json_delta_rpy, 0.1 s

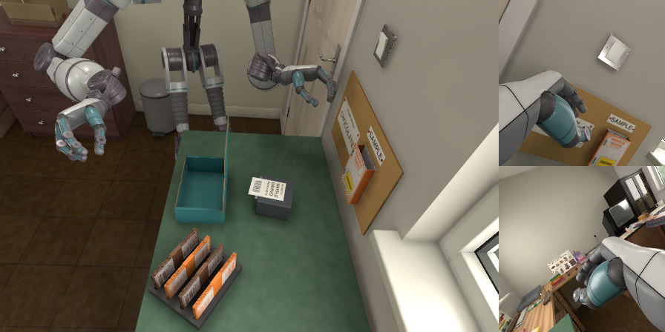R 639 -432 1040, 93 18 -31, 27 -93 26, 16, tips 22 40 153, 30 76 155, 6 77 155. L 608 254 1049, 95 7 -30, -4 -94 -35, 31, tips 22 -32 153, 30 -83 154, 6 -83 155. Base. Camera 1283 -300 1570, -63 30 -71, 37 93 7

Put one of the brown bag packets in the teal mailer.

{"right": {"grip": 0.13}, "base": {"forward": -1.8, "left": -6.8, "turn_left": 0.5}}
